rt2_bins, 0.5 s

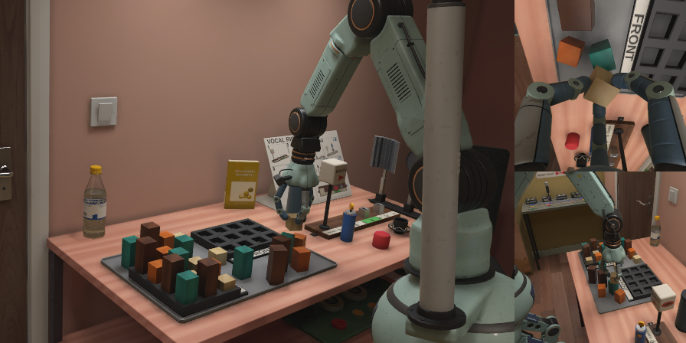R 387 -167 126, 0 0 -100, 82 -58 0, 32, tips 0 -21 145, 23 11 146, -23 11 146. Base. Camera -327 1061 646, 55 -79 -28, -80 -59 11

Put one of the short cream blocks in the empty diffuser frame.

0 216 155 108 129 126 188 225 128 128 128 128 128 128 128 128 128 128 128 128
